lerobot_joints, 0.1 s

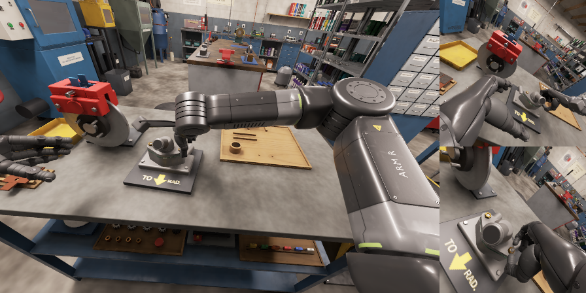R joints 126 35 -108 106 66 -73 83, 586 -126 88, 6 -1 -100, 99 -12 6, 10, tips 17 29 107, 18 65 108, 6 43 74, -10 40 66, -21 39 60. L joints 52 33 -5 114 76 -78 67, 532 136 184, -4 -93 -37, -100 1 9, 96, tips 15 12 123, 21 -106 124, 4 -106 125, -13 -107 122, -28 -104 102. Torso joints 148. Base. Head -26 28. Camera 188 -39 434, 68 -39 -63, -42 -90 10
{"right_j1.pos": 125.7, "right_j2.pos": 35.2, "right_j3.pos": -107.7, "right_j4.pos": 106.4, "right_j5.pos": 66.1, "right_j6.pos": -72.7, "right_j7.pos": 83.3, "right_grip.pos": 10, "right_thumb_x.pos": 16.9, "right_thumb_y.pos": 29.4, "right_thumb_z.pos": 106.8, "right_index_x.pos": 17.7, "right_index_y.pos": 64.6, "right_index_z.pos": 108.1, "right_middle_x.pos": 6.0, "right_middle_y.pos": 43.1, "right_middle_z.pos": 74.0, "right_ring_x.pos": -9.8, "right_ring_y.pos": 39.8, "right_ring_z.pos": 66.3, "right_little_x.pos": -21.0, "right_little_y.pos": 38.8, "right_little_z.pos": 59.8, "left_j1.pos": 52.2, "left_j2.pos": 32.7, "left_j3.pos": -4.6, "left_j4.pos": 114.4, "left_j5.pos": 75.8, "left_j6.pos": -77.9, "left_j7.pos": 67.2, "left_grip.pos": 100, "left_thumb_x.pos": 15.0, "left_thumb_y.pos": 12.0, "left_thumb_z.pos": 123.1, "left_index_x.pos": 21.1, "left_index_y.pos": -105.6, "left_index_z.pos": 124.2, "left_middle_x.pos": 4.0, "left_middle_y.pos": -106.2, "left_middle_z.pos": 125.3, "left_ring_x.pos": -12.6, "left_ring_y.pos": -106.9, "left_ring_z.pos": 121.5, "left_little_x.pos": -28.1, "left_little_y.pos": -104.4, "left_little_z.pos": 102.2, "t1.pos": 148.0, "forward.pos": 0.0, "left.pos": 0.0, "turn_left.pos": 0.0, "pan.pos": -25.7, "tilt.pos": 27.5}

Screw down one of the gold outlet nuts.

{"right_j1.pos": 124.9, "right_j2.pos": 38.2, "right_j3.pos": -107.0, "right_j4.pos": 106.8, "right_j5.pos": 67.0, "right_j6.pos": -66.7, "right_j7.pos": 73.2, "right_grip.pos": 10, "right_thumb_x.pos": 16.2, "right_thumb_y.pos": 28.9, "right_thumb_z.pos": 106.8, "right_index_x.pos": 17.6, "right_index_y.pos": 64.5, "right_index_z.pos": 108.0, "right_middle_x.pos": 5.7, "right_middle_y.pos": 43.2, "right_middle_z.pos": 73.7, "right_ring_x.pos": -9.8, "right_ring_y.pos": 40.0, "right_ring_z.pos": 65.5, "right_little_x.pos": -20.8, "right_little_y.pos": 38.7, "right_little_z.pos": 59.9, "left_j1.pos": 52.2, "left_j2.pos": 32.6, "left_j3.pos": -4.6, "left_j4.pos": 114.4, "left_j5.pos": 75.8, "left_j6.pos": -77.8, "left_j7.pos": 67.1, "left_grip.pos": 100, "left_thumb_x.pos": 15.0, "left_thumb_y.pos": 11.9, "left_thumb_z.pos": 123.1, "left_index_x.pos": 21.1, "left_index_y.pos": -105.6, "left_index_z.pos": 124.3, "left_middle_x.pos": 4.0, "left_middle_y.pos": -106.2, "left_middle_z.pos": 125.3, "left_ring_x.pos": -12.6, "left_ring_y.pos": -106.9, "left_ring_z.pos": 121.5, "left_little_x.pos": -28.2, "left_little_y.pos": -104.3, "left_little_z.pos": 102.2, "t1.pos": 148.1, "forward.pos": 0.1, "left.pos": 0.0, "turn_left.pos": 0.0, "pan.pos": -25.7, "tilt.pos": 27.6}
